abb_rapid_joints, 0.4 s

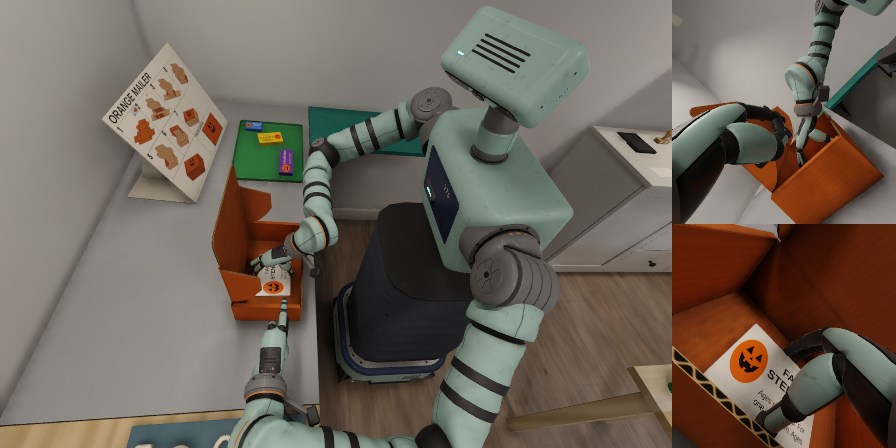R joints 70 17 -68 98 58 -115 124, 488 60 773, 3 0 -100, 100 0 3, 81, tips 12 -11 103, 18 83 105, 3 84 105. L joints 29 51 -3 91 157 -99 -44, 468 239 882, 0 -65 -76, 0 76 -65, 0, tips 27 -66 79, 24 -92 102, 5 -33 53. Torso joints 175. Base. Camera 454 449 1486, -16 -61 -78, -99 7 14
T_ROB_R: MoveAbsJ [69.9,17.5,-68.5,98.4,58.0,-115.0,123.8], vmax, fine, tool0;
T_ROB_R: g_MoveTo 80.6;
T_ROB_R: Set_thumb [12.1,-11.3,102.9];
T_ROB_R: Set_index [17.8,83.2,104.7];
T_ROB_R: Set_middle [3.1,83.9,105.0];
T_ROB_L: MoveAbsJ [29.0,50.6,-3.0,91.0,156.7,-98.8,-43.9], vmax, fine, tool0;
T_ROB_L: g_MoveTo 0.0;
T_ROB_L: Set_thumb [27.2,-65.7,79.5];
T_ROB_L: Set_index [24.1,-92.4,102.2];
T_ROB_L: Set_middle [4.6,-33.4,53.3];
Set_torso [174.9];
Set_base [0.0,0.0,0.0];

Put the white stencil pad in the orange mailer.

T_ROB_R: MoveAbsJ [69.7,17.7,-68.5,98.6,57.8,-114.6,123.7], vmax, fine, tool0;
T_ROB_R: Set_thumb [12.8,-15.6,100.4];
T_ROB_R: Set_index [17.8,88.7,104.1];
T_ROB_R: Set_middle [3.1,89.8,104.5];
T_ROB_L: Set_thumb [27.9,-65.4,80.0];
T_ROB_L: Set_index [24.1,-92.6,102.1];
T_ROB_L: Set_middle [4.6,-33.5,53.3];
Set_base [0.0,-0.2,0.0];
